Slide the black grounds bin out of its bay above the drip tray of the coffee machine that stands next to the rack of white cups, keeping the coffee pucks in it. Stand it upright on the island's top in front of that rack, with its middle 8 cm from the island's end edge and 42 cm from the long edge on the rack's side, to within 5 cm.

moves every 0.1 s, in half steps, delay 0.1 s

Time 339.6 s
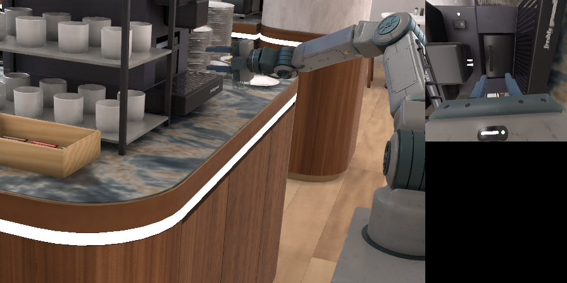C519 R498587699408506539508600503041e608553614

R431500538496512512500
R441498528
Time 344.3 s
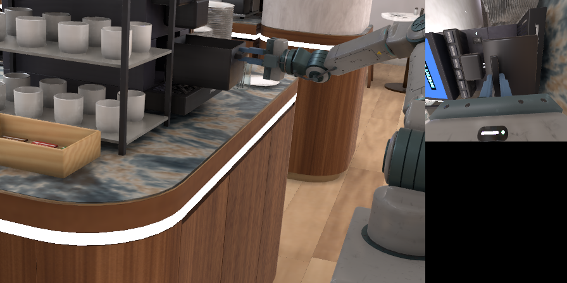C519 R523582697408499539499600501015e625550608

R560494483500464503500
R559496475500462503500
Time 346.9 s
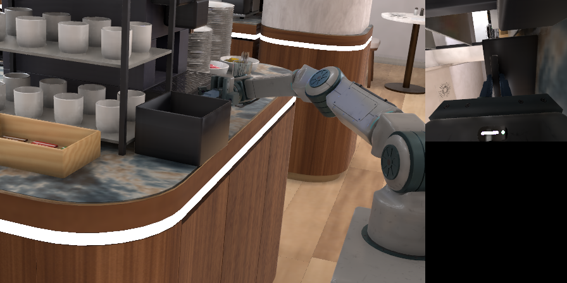C519 R498605641451500413500600500015e574588620

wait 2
R501498498500500500525
hold
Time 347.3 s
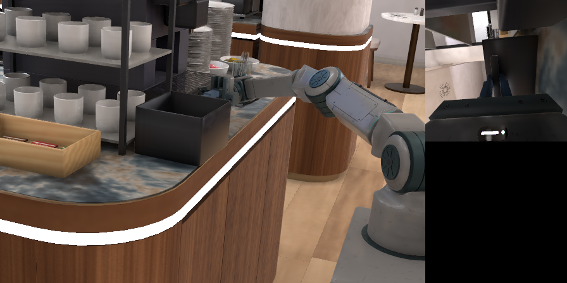C519 R498605641451500413500600500015e574589620

hold
hold
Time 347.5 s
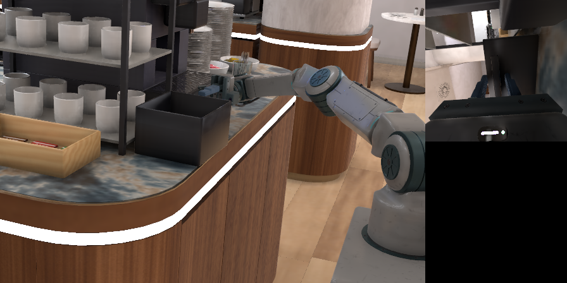C519 R498605641451500413500600500040e574588620

hold
R500500500e506514505
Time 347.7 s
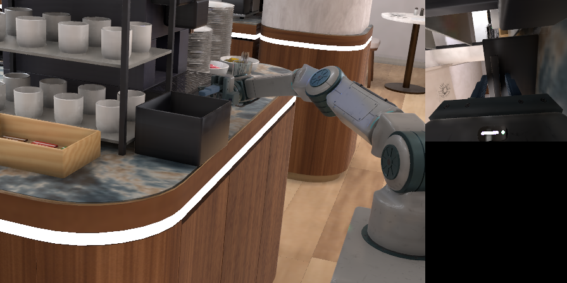C519 R498605641451500413500600500040e574588620

Re512522507
Re514524508
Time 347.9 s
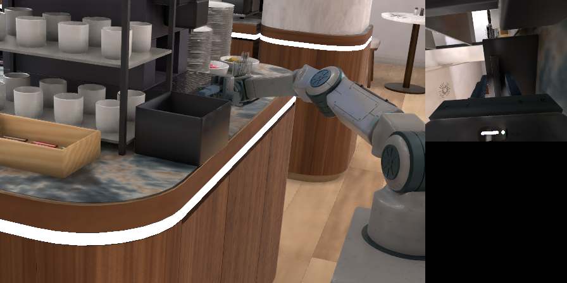C519 R498605641452500412500600500040e575589621

Re512522507
R500500500e511522506
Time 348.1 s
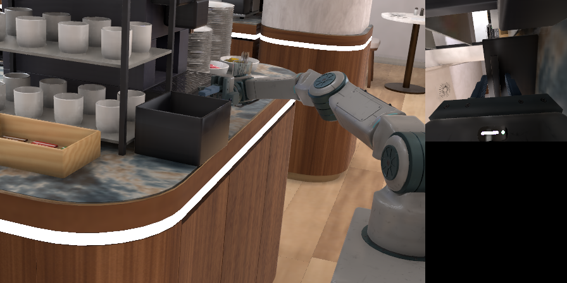C519 R498605641452500412500600500040e577592621

Re509522504
Re506524502
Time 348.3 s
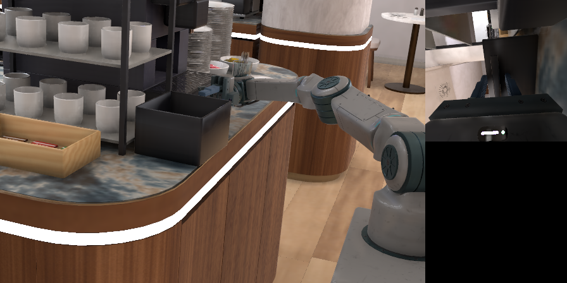C519 R498605641452500412500600500040e578594622

Re506528502
R500498500500500500525
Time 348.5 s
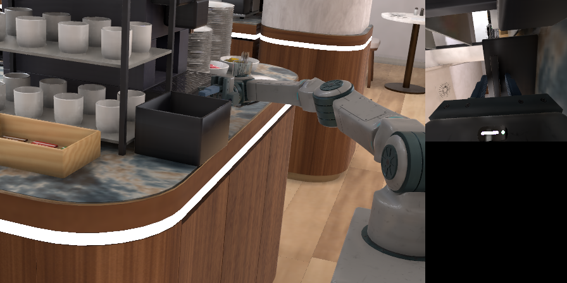C519 R498605641452500413500600500040e579596622

R509500514
R521498536500502500529
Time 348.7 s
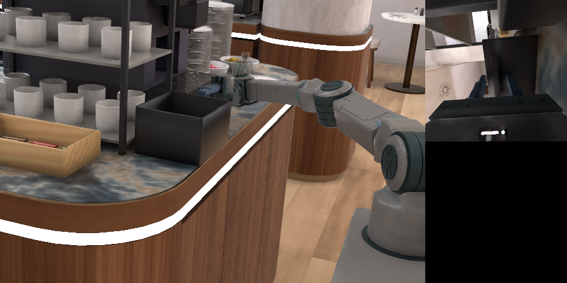C519 R498605641452500413500600500044e579596622

R533490553500510500500
R544478558500522500521
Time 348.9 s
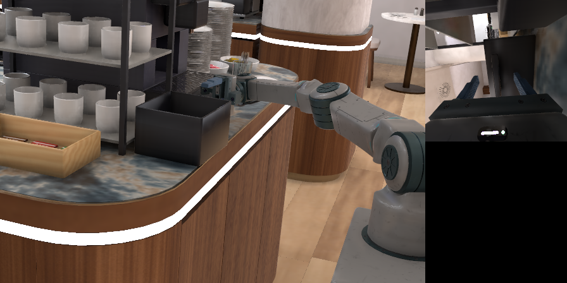C519 R500605644451500413500600500089e575598621

R556460552500526500500e600490523
R558448539500524500500
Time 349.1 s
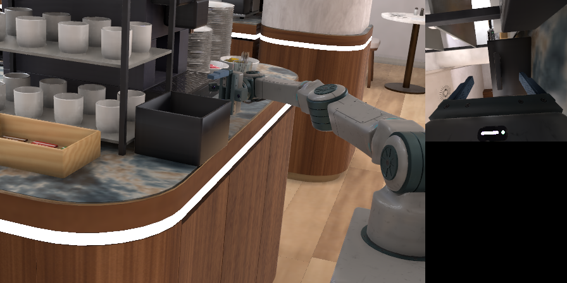C519 R504603651445500417500600500110e578597622

R549448525499516502500e590496510
R540456513500508500500e554498505
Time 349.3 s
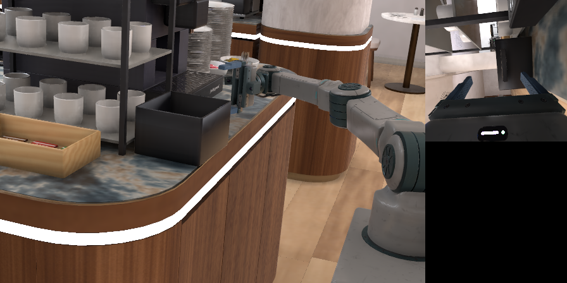C519 R511598655437500422500600500110e591596624

R524476508e524496501
R509490502
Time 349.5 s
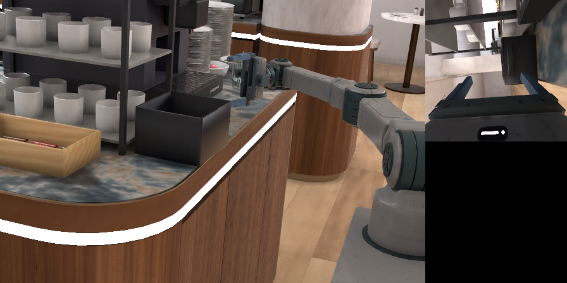C519 R515593657435500424500600500110e597596625

hold
hold
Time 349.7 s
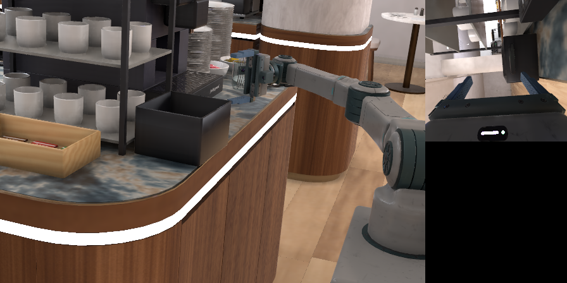C519 R516592657435500424500600500110e598595625

hold
hold
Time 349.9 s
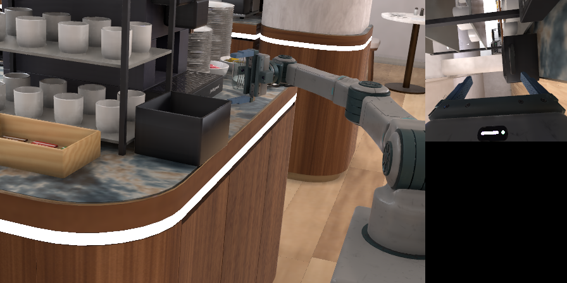C519 R516592657435500424500600500110e598595625

hold
hold
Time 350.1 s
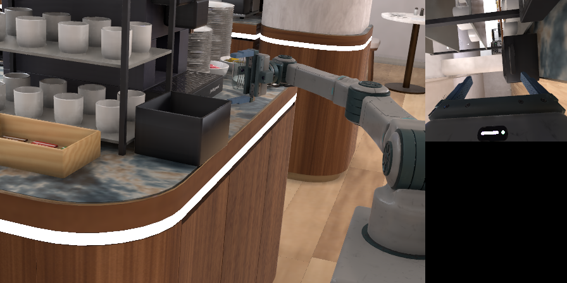C519 R516592657435500424500600500110e598595625

hold
hold
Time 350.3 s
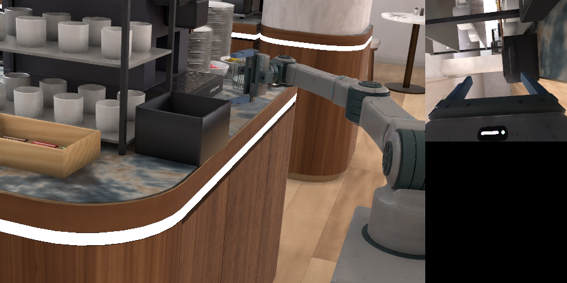C519 R516592657435500424500600500110e598595625

hold
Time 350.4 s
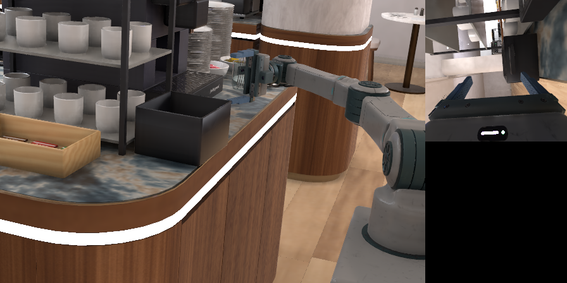C519 R516592657435500424500600500110e598595625

hold
hold
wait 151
done
